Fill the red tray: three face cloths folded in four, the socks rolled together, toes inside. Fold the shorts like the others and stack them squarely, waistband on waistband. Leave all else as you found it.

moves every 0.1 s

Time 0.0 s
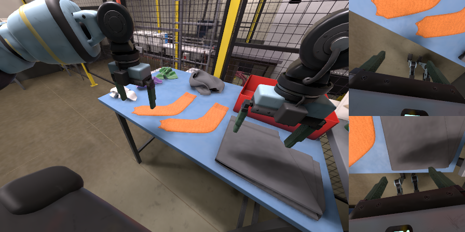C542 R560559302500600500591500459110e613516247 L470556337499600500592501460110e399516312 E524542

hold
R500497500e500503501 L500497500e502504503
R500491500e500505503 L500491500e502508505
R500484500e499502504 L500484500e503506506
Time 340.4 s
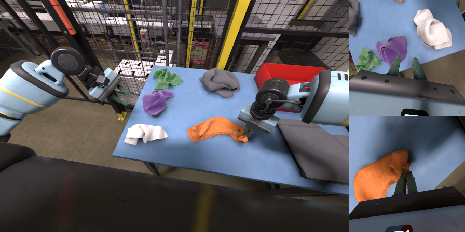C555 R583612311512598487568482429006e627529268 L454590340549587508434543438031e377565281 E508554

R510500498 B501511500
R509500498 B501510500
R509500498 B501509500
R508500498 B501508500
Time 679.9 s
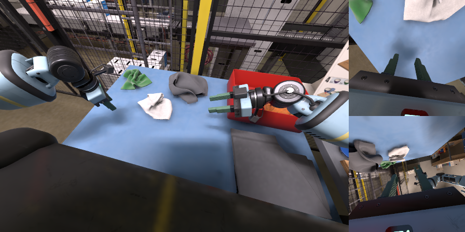C555 R537583329413544522476500403050e628556254 L433595340507598519555512417044e368549283 E514554

L503502517498487493500
L503503516497487493500
L503503516497487493500
L503502517498487493500
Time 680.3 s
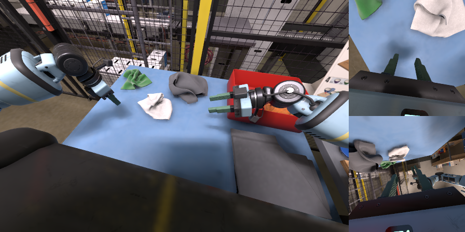C555 R537583329413544522476500403050e628556253 L434596347514597518571502430044e371552285 E514554

L504503516498487493497
L507507514495486494497
L509510513492486496500
L510511512492486497500
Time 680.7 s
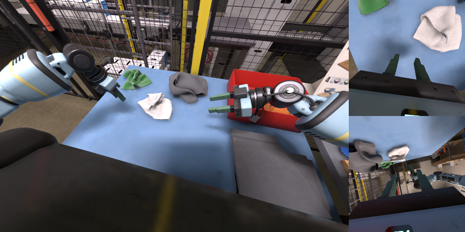C555 R537583329413544522476500403050e628556253 L438599354519597513584491447041e375555290 E514554

L510511512492486496500
L510511512492487496500
L510511511491487496500e515507513
L510511511491486496500e514505512
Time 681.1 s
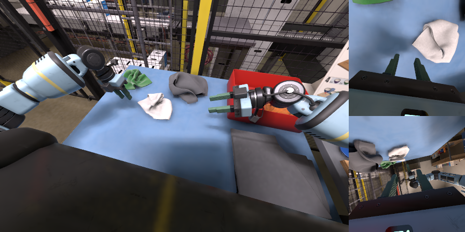C555 R537583329413544522476500403050e629556254 L442605359523597504592480468041e381560296 E514554

L510511512492486496500
L510511512492486496500
L509510511492487497500
L506506507495492498500
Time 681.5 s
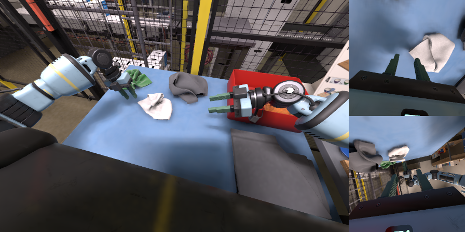C555 R537583329413544522476500403050e628556253 L446609363528596497595472489041e388563301 E514554

hold
hold
hold
L506505500500500498500
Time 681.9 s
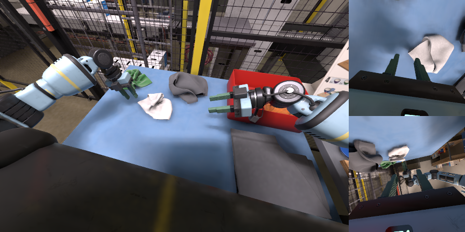C555 R537583329413544522476500403050e628556254 L447609364528596497595471490041e389563301 E514554

L514510500500500496497
L517512500500500496500
L515511500500500496500
L509511500
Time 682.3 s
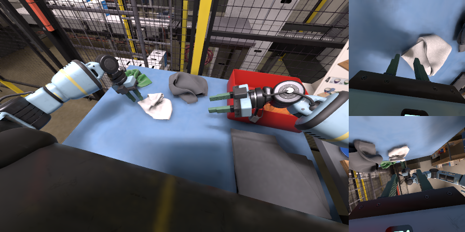C555 R537583329413544522476500403050e628556254 L453614364534594497593466490038e391566302 E514554

L503511500
L500512500
L500511500
L500506500
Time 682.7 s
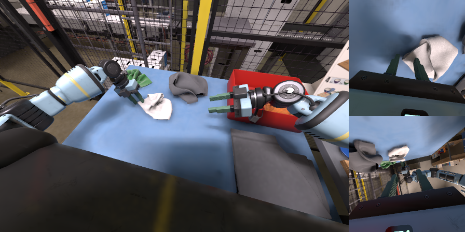C555 R537583329413544522476500403050e628556253 L454619364534594497593466490038e392568301 E514554

L500502500500500500493
L501501500
L502501500500500500492
L502501500
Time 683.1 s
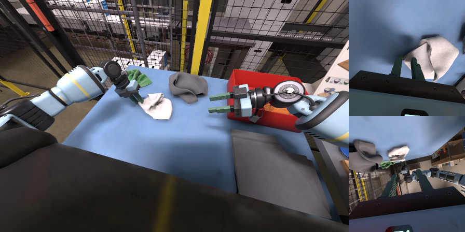C555 R537583329413544522476500403050e628556254 L454620364534594497593466490024e392569301 E514554

L502501500500500500490
L502501500500500500490
L502501500500500500494
L502501500
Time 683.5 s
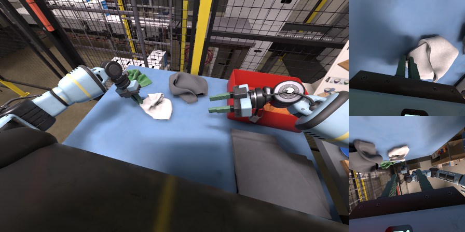C555 R537583329413544522476500403050e628556254 L455620364534594497593466490006e393569302 E514554

L502502499
hold
L501502500
hold
hold
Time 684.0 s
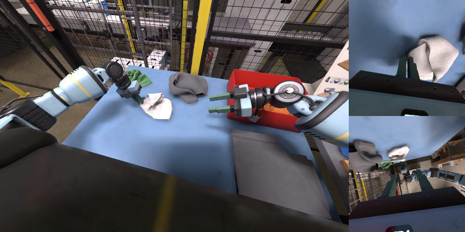C555 R537583329413544522476500403050e628556254 L456620364534594497593466490006e393569302 E514554

hold
L501496500
L502491499
L502489499
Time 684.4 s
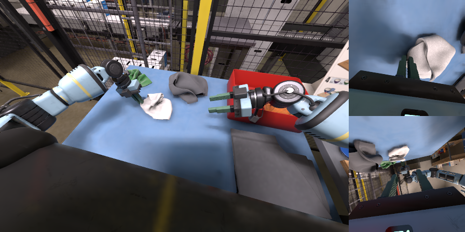C555 R537583329413544522476500403050e628556253 L456618363534594497593466490006e393569302 E514554

L502488500
L502488500
L503488499
L504485498500501499500
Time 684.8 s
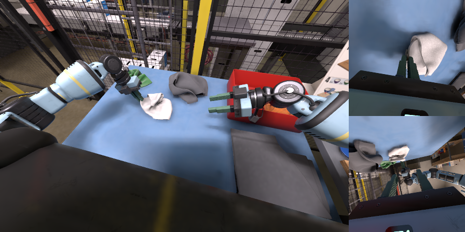C555 R537583329413544522476500403050e628556253 L457613363534594497593466490006e393567303 E514554

L505480498500502498500
L505479497
L505479497499501499500
L505480497499502498500e500491504
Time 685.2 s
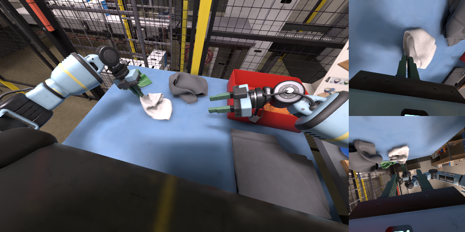C555 R537583329413544522476500403050e628556254 L460603362537593496592463488006e393565304 E514554

L505480497
L503488498500501499500
hold
hold
hold
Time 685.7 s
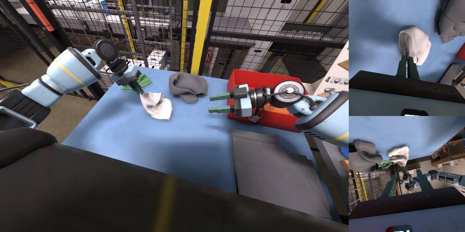C555 R537583329413544522476500403050e628556253 L461599361538592495592462487006e393562305 E514554

hold
hold
L503487498499501498500
L507473496499501497500
L508467495499501496500
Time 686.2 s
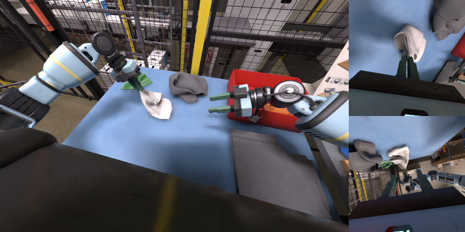C555 R537583329413544522476500403050e628556253 L463592360541591494590459486006e393561305 E514554

L508468494499501495500
L508469494498502495500
L508469495498502496500
L508469495499501496500
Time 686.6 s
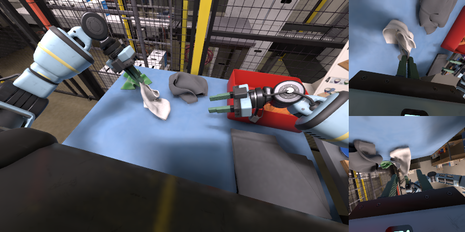C555 R537583329413544522476500403050e628556253 L466578358547588491587453486006e394558307 E514554

L507468495499501495500
L507469494498502495500
L507469493498502494500e501489503
L507469492497501493500
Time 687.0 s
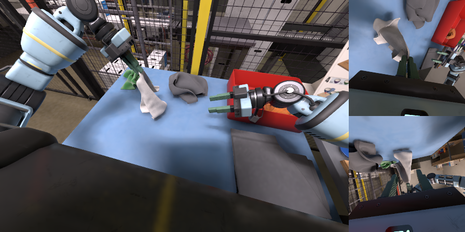C555 R537583329413544522476500403050e628556253 L469564355554584488582445485006e395554309 E514554

L506469492497501493500
L506469493498502494500
L507469493498502494500
L507469492497501493500
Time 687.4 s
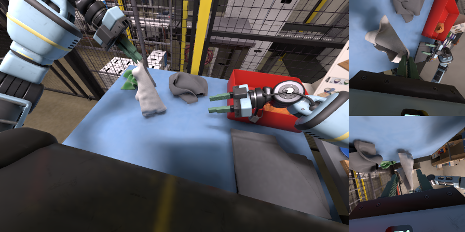C555 R537583329413544522476500403050e628556254 L472550352561577484576437486006e397550311 E514554

L507469492497501493500
L507469491497502495500
L508468490497503496500
L509468490497503496500
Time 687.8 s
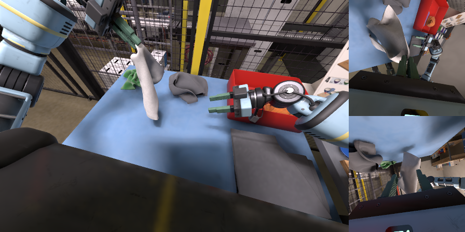C555 R537583329413544522476500403050e628556254 L476536348566572479571430486006e400546313 E514554

L510468490496502496500
L509468490496502496500
L509471490497503497500
L508486492497502499500
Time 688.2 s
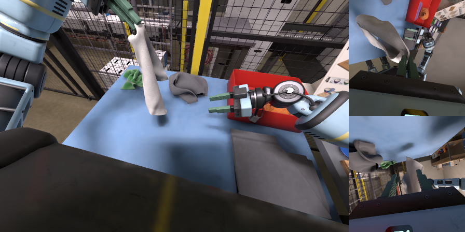C555 R537583329413544522476500403050e628556254 L480524343569567473567427487006e406541316 E514554

L508501494496502500500
L507508495496502501500
R500500500 L507509496497501501500
L505510497499501501500
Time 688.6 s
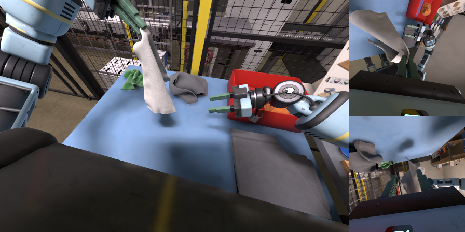C555 R537583329413544522476500403050e628556253 L483527341567567468568427490006e408542317 E514554

L502511499499501501500
L500511500499500501500
L500511500500500502500e496502498
L501511500
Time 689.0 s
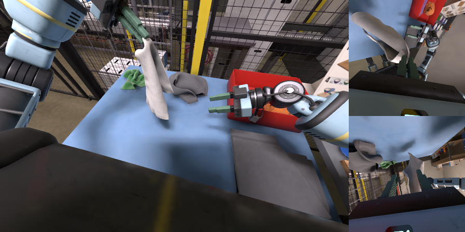C555 R537583329413544522476500403050e629556253 L483532341565568467569429490006e407544316 E514554

L501511500500500501500
L500512500500500501500
L500510500500501501500
L500506500
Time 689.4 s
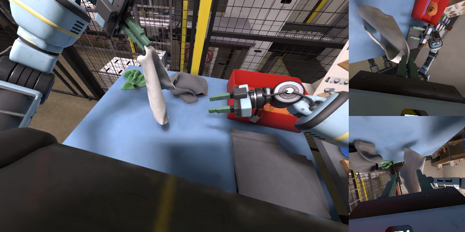C555 R537583329413544522476500403050e629556253 L483537341564569467570430489006e406546316 E514554

hold
hold
L500500500
hold
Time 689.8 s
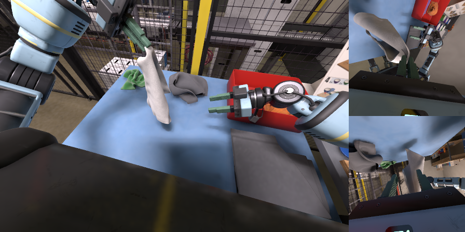C555 R537583329413544522476500403050e628556254 L483537341564569467570430489006e406546316 E514554

hold
hold
hold
hold
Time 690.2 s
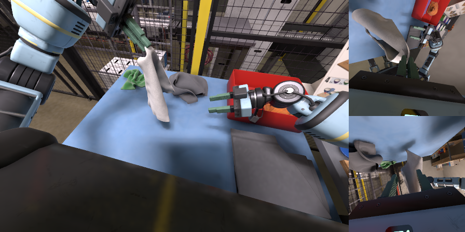C555 R537583329413544522476500403050e628556254 L483537341564569467570430489006e406546316 E514554

hold
hold
hold
hold
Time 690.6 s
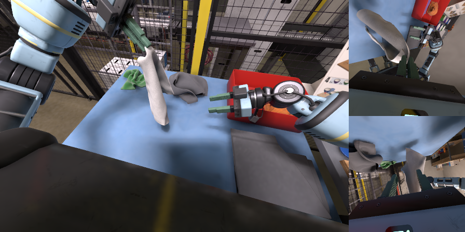C555 R537583329413544522476500403050e628556254 L483537341564569467570430489006e406546316 E514554

hold
hold
hold
hold
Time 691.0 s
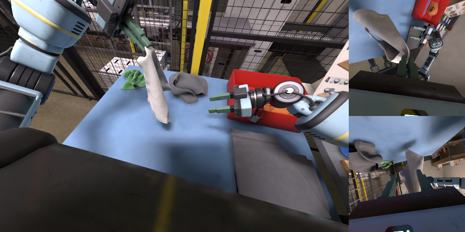C555 R537583329413544522476500403050e628556254 L483537341564569467570430489006e406546316 E514554

hold
hold
hold
hold
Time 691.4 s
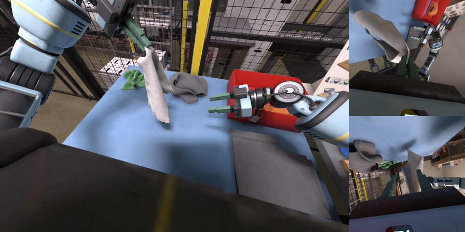C555 R537583329413544522476500403050e628556253 L483537341564569467570430489006e406546316 E514554

hold
hold
hold
hold
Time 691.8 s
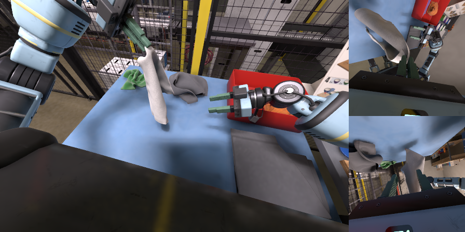C555 R537583329413544522476500403050e628556253 L483537341564569466570430489006e406546316 E514554

R491500506501500501497 L500502500
R482501511501499502500 L500503500
R478502514500499502500 L500504501499499501500
R478501514500499502500 L500504501
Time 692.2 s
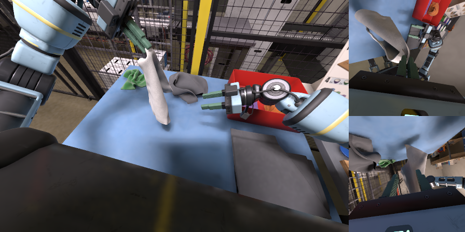C555 R530584334412542521477500403047e624558259 L483538341564569466571430490006e406547316 E514554

R479501513501499502500 L500504500500500500500
R479501513501500503496 L500504499
R479501513501500503500 L500504500
R479501513501499502500 L500504500
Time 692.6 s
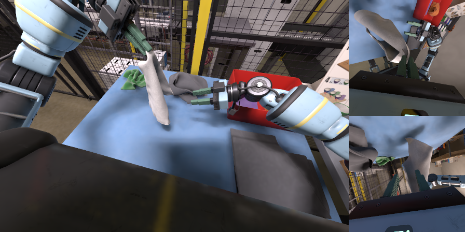C555 R520584340410538520478500402043e617561266 L483540341564569467571430490006e406548315 E514554

R479501514500499502500 L500504500
R481501513500499502500 L500503500500500501500
R488500508
hold
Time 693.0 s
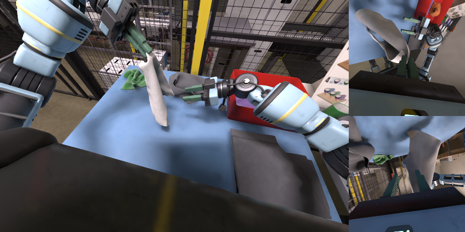C555 R514585344409536519480500402043e609563271 L483541341563570467571431490006e406548315 E514554

hold
hold
hold
hold
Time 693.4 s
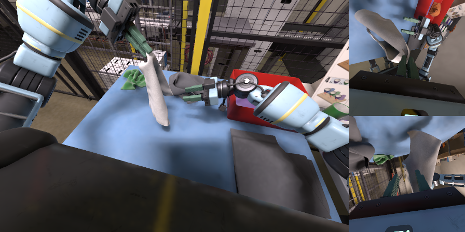C555 R514585344409536519479500402043e609563271 L483541341563570466571431490006e405548315 E514554

hold
hold
hold
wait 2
R494501502500499501497e496499504
